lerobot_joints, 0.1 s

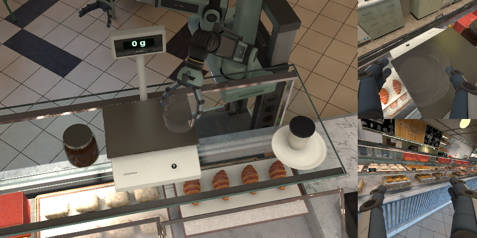R joints 26 97 93 84 -78 -4, 658 -201 1251, 62 78 -7, 78 -59 21, 126, tips 0 -75 146, 12 74 147, -12 74 147. L joints 49 135 270 2 -93 89, 484 653 1510, 46 48 -74, 73 -69 0, 115, tips 0 68 146, 12 -66 147, -12 -62 147. Torso joints 694. Camera 765 1555 2711, -17 -57 -80, -96 29 0
{"right_j1.pos": 25.9, "right_j2.pos": 97.3, "right_j3.pos": 92.6, "right_j4.pos": 84.4, "right_j5.pos": -78.4, "right_j6.pos": -4.1, "right_grip.pos": 100, "right_thumb_x.pos": 0.0, "right_thumb_y.pos": -74.9, "right_thumb_z.pos": 145.6, "right_index_x.pos": 11.5, "right_index_y.pos": 73.6, "right_index_z.pos": 146.7, "right_middle_x.pos": -11.5, "right_middle_y.pos": 73.6, "right_middle_z.pos": 146.7, "left_j1.pos": 48.6, "left_j2.pos": 135.2, "left_j3.pos": 269.9, "left_j4.pos": 1.5, "left_j5.pos": -93.2, "left_j6.pos": 88.6, "left_grip.pos": 91, "left_thumb_x.pos": 0.0, "left_thumb_y.pos": 67.7, "left_thumb_z.pos": 145.6, "left_index_x.pos": 11.5, "left_index_y.pos": -66.1, "left_index_z.pos": 146.6, "left_middle_x.pos": -11.5, "left_middle_y.pos": -62.2, "left_middle_z.pos": 147.1, "t1.pos": 693.8}

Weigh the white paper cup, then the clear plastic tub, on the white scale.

{"right_j1.pos": 25.9, "right_j2.pos": 97.2, "right_j3.pos": 92.6, "right_j4.pos": 84.4, "right_j5.pos": -78.4, "right_j6.pos": -4.1, "right_grip.pos": 100, "right_thumb_x.pos": 0.0, "right_thumb_y.pos": -74.9, "right_thumb_z.pos": 145.6, "right_index_x.pos": 11.5, "right_index_y.pos": 73.6, "right_index_z.pos": 146.8, "right_middle_x.pos": -11.5, "right_middle_y.pos": 73.6, "right_middle_z.pos": 146.8, "left_j1.pos": 45.5, "left_j2.pos": 133.8, "left_j3.pos": 264.5, "left_j4.pos": 0.3, "left_j5.pos": -91.4, "left_j6.pos": 89.6, "left_grip.pos": 79, "left_thumb_x.pos": 0.0, "left_thumb_y.pos": 59.5, "left_thumb_z.pos": 147.7, "left_index_x.pos": 11.5, "left_index_y.pos": -57.0, "left_index_z.pos": 148.5, "left_middle_x.pos": -11.5, "left_middle_y.pos": -54.8, "left_middle_z.pos": 148.2, "t1.pos": 693.8}
